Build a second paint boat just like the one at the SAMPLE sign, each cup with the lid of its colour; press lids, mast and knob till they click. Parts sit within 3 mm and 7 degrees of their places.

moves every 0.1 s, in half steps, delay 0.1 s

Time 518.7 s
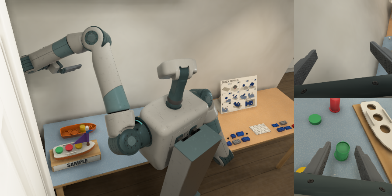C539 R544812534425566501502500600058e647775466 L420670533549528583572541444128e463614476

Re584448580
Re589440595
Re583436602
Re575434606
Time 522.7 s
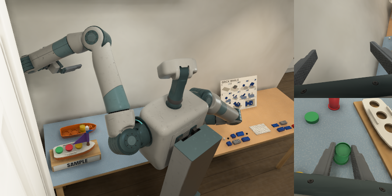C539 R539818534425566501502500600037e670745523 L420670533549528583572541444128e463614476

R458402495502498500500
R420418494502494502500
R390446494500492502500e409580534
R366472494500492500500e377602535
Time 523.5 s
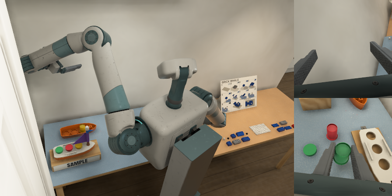C539 R510802534425566497497500600037e642766530 L420670534549528583572541444128e463614476

R354492494500490500500
R352492493500492500500
R352492493500492500500
R352492493500492500500
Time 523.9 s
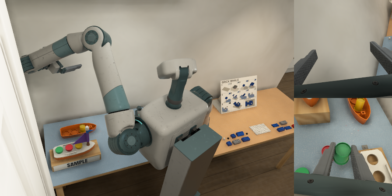C539 R490802533425566494492501600037e624774533 L420670533549528583572541444128e463614476

R354492494502492500500
R354494494502492500500
R356494494502492500500
R356492494500492500500
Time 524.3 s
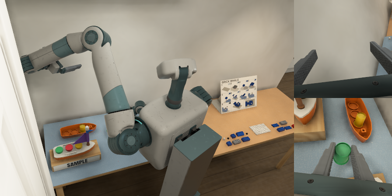C539 R464801533426566490487500599037e593778535 L419670533549528583572541444128e463614476

R356492494500492500500
R356492496500492502500
R356492496500492502500
R356492496500492502500
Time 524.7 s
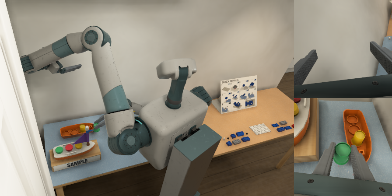C539 R444801532427567487483501598037e576776536 L419670533549528583572541444128e463614476

R356492496500492500500
R356494494502492500500
R356494496502492500500
R356496496502492500500
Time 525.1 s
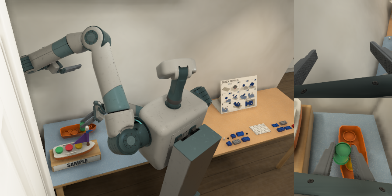C539 R418800531427566482477501597037e548768536 L419670533549528583572541444128e463614476

R362504496500492500500
R388532498
R420558500
R458570501502500502500
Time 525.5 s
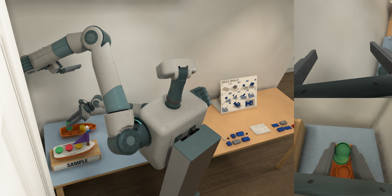C539 R397802530429567479472501596037e528757531 L419670533549527583572541444128e463614476

R484562501
R500540502
hold
hold
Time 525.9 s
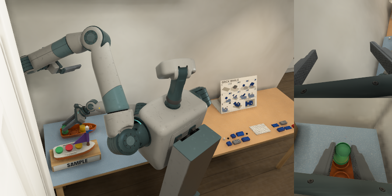C539 R393811530428566479473500596037e525756528 L419670533549527583572541444128e463614476

R504500500
hold
hold
hold
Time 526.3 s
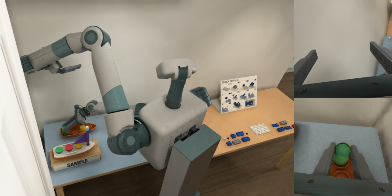C539 R393812531428566480473500596037e525756528 L419670533549527583572541444128e463614476

hold
R504496500
R506496502
hold
R506496500
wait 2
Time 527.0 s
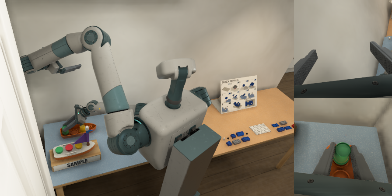C539 R393812531428566480473500596037e525756528 L419670533549527583572541444128e463614476

hold
R504500498
R504504498
R504508498
R502510498
R502512500
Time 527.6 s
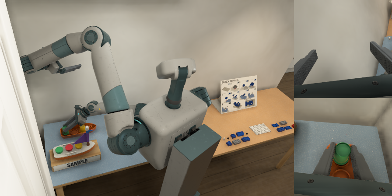C539 R393814531428566479473500596037e525756528 L419670533549527583572541444128e463614476

R502512500
R504512500
R504512500
R504512498
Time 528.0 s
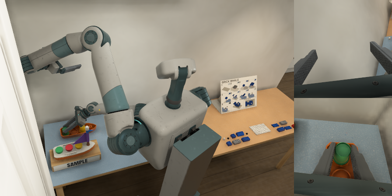C539 R393816531428566479473500596037e524756527 L419670533549527583572541444128e463614476

R504508498
hold
hold
hold
R504498498500500498500
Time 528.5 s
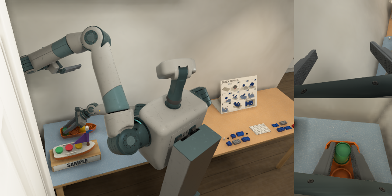C539 R393817531428566479473500596037e524756527 L419670533549527583572541444128e463614476

R504498498500500498511
hold
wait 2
R504492500
R516474503
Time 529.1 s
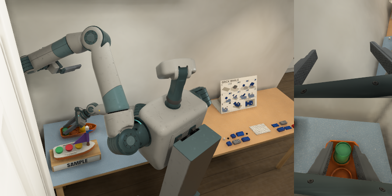C539 R393818531428567479473500596048e524756527 L419670533549527583572541444128e463614476

R536456507
R568448503500502500500e578544532
R600452497e608562532
R627468489498504502500
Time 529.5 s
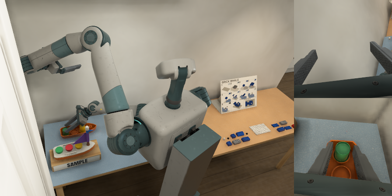C539 R399812532428567480473500596048e534761531 L419670533549527583572541444128e463614476

R645482486498504502510
R654492483498506502500
R658496481
R658498481500506502500
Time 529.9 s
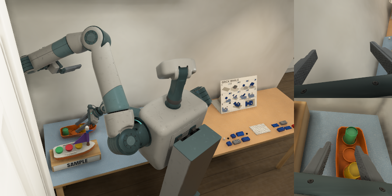C539 R420809530427566482476500597058e557773534 L419670533549527583572541444128e463614476

R658500481
R658500481498506502500
R658500481
R658498481498506500500
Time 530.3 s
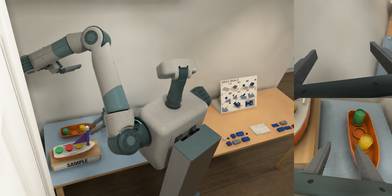C539 R441809528426566484479500598058e575778534 L419670533549527583572541444128e463614476

R656498481500506500500
R656498481500506500500
R656500481500506502500
R652500483
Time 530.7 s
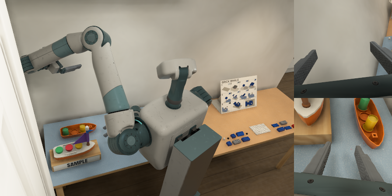C539 R469808525425565487483500599058e606780531 L420670533549527583572541443128e463614476

R644502482500504502500
R615510488
R581520490500502500500
R545520493
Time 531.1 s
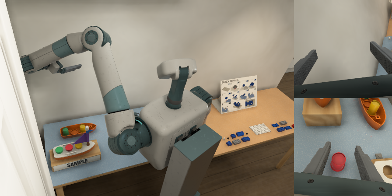C539 R490809523425565489485500599058e627775528 L420670533549528583572541443128e463614476

hold
R508504497
hold
hold
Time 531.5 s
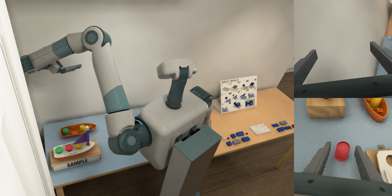C539 R494812523425565489486500599058e630775527 L419670533549528583572541444128e463614476

hold
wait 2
R498500498
R496500498
R496500496
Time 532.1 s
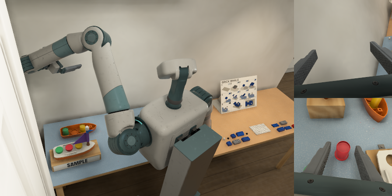C539 R494812523425565489486500599058e630775527 L420670533549528583572541444128e463614476

hold
hold
hold
R490514497500502500500
R478528498
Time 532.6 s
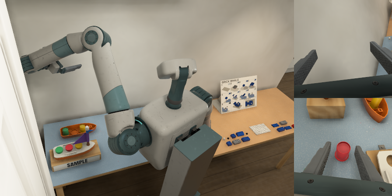C539 R494812522425565489486500599058e629775526 L420670533549528583572541444128e463614476

R472538498
R472538498
R480526497
hold
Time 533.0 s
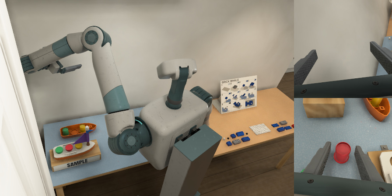C539 R489818522425565490486500599058e625778524 L420670533549528583572541444128e463614476

hold
R500500498
R500500498500500500468
hold
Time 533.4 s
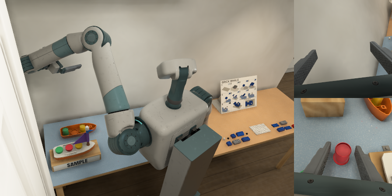C539 R489819522425565490486500599058e624778524 L420670533549528583572541444128e463614476

R500498498
hold
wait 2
R502472498
R498444500
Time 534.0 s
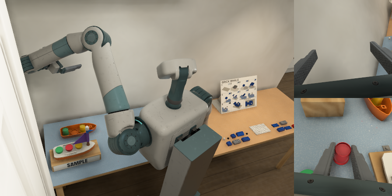C539 R488819522425565490486500599037e624778524 L420670533549528583572541444128e463614476

R478412502
R451400507500498500500
R413418512
R382448518500496500500
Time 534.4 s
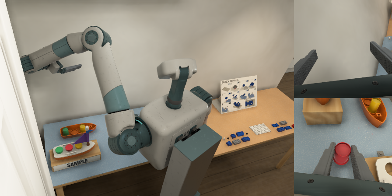C539 R485807523425565489486500599037e617778528 L420670533549528583572541444128e463614476

R360474520500496500500
R352484523500494500500
R350488523
R350488523500494500500
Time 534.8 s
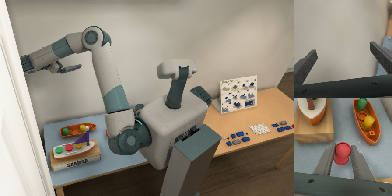C539 R463802527425565487483501599037e593780533 L419670533549528583572541444128e463614476

R350490523
R350490525502496502500
R350490525502496502500
R350490525502496502500
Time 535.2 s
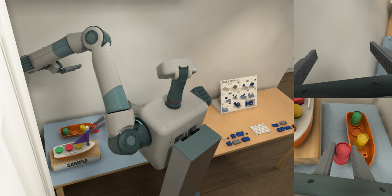C539 R443801530425565485481501598037e576777535 L419670533549528583572541444128e463614476

R352492525502496500500
R356500524502496500500
R380528519
R409556516500498500500
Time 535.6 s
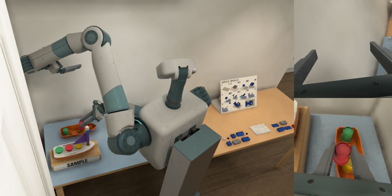C539 R419800534426565483478500598037e553770536 L419670533549528583572541444128e463614476

R447570510
R475564506
R496542502
R504522502
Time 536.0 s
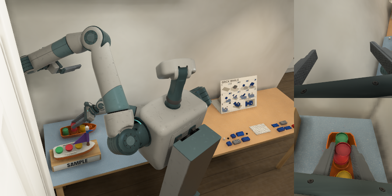C539 R406810536426565482477501597037e541765533 L419670533549527583572541444128e463614476

hold
hold
hold
R502498498
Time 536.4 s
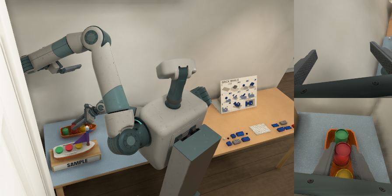C539 R407812536426565482477500597037e541765533 L419670533549527583572541444128e463614476

hold
hold
R504496498
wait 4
R504502500
R504506500
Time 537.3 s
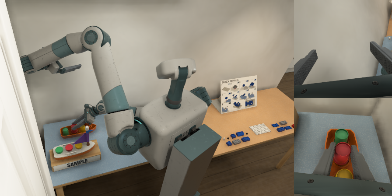C539 R407812536426565482477500597037e541765533 L419670533549527583572541444128e463614476

R504512500
R502512500502500502500
R502512500
R502512500
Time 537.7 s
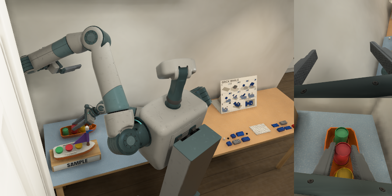C539 R407814536426565482477500597037e541765533 L419670533549527583572541444128e463614476

R502514500
R502514500
R502512500
R502506500
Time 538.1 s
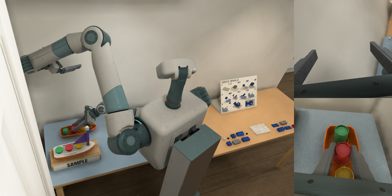C539 R407816537425564483477499597037e541766532 L419670533549527583572541444128e463614476

hold
hold
hold
R502500498500500500511
hold
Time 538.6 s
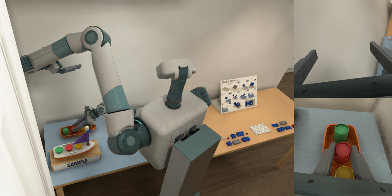C539 R407817537425564483477500597037e541766532 L419670533549527583572541444128e463614476

R502498498
hold
R508488499
R520472503
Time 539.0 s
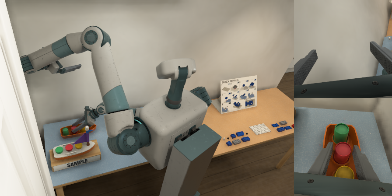C539 R407817537426564483477500597048e541766532 L419670533549527583572541444128e463614476

R539456509500500498500
R565450517500498496500
R592456527502498494500
R614470532503496492500e593514545
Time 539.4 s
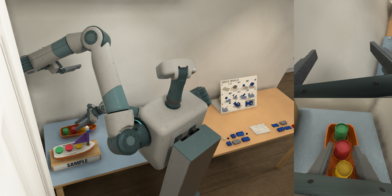C539 R415811539427566483477500597048e549767536 L419670533549527583572541444128e463614476

R630486537503494490519e603512545
R637496540501492490500e607508546
R639500542501492490535
R641502542501492488500
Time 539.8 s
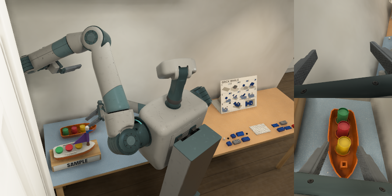C539 R435810545431570482474499597084e566769543 L419670533549527583572541444128e463614476

R641502542503494488514
R641502542503494488500
R641502542503494488500
R639500542503492488500
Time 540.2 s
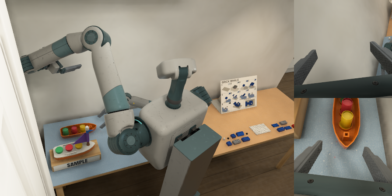C539 R457810552435574481471499596098e584768550 L420670533549527583572541444128e463614476

R641502542503492488500
R639500542503492490500
R639502542503494490500
R639502540503494488500e607464520
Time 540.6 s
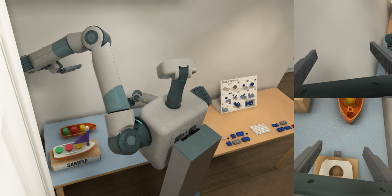C539 R476810558440577480468499595098e598764554 L420670533549528583572541444128e463614476

R637502540503494488500
R632500540503494488500
R616504534503494490500
R588514526
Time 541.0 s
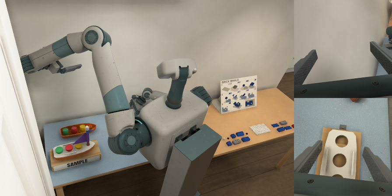C539 R499811566446581480465500594098e619757557 L420670533549528583572541444128e463614476

R559520516500496494500
R532518506
hold
hold
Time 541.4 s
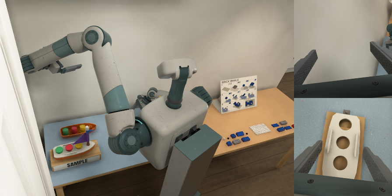C539 R507814568448583479463500593098e624754558 L420670533549528583572541444128e463614476

R502500498
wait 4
R496498498
hold
hold
